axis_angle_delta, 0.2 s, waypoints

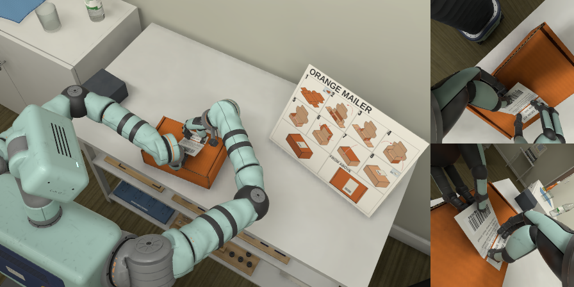R 568 -77 841, 0 0 -100, -3 100 0, 33, tips 13 16 104, 18 61 105, 3 61 105. L 497 -77 861, 88 3 -48, 48 6 88, 0, tips 13 -33 104, 18 -44 105, 4 -45 105. Base. Camera -96 -485 1989, 49 25 -84, 45 -89 0

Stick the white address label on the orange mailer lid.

right position: 0.0 -0.1 -0.6; rotation: 0.50 0.87 -0.05 0.2; gripper: 3.3; thumb: -0.1 0.1 0.0; index: 0.0 0.0 0.0; middle: 0.0 0.2 0.1
left position: 0.1 0.0 0.2; rotation: 0.05 1.00 -0.01 2.2; gripper: 0.1; thumb: 0.0 0.2 0.0; index: 0.0 -0.3 0.0; middle: 0.0 -0.2 0.0
base: 0.0 0.0 0.0
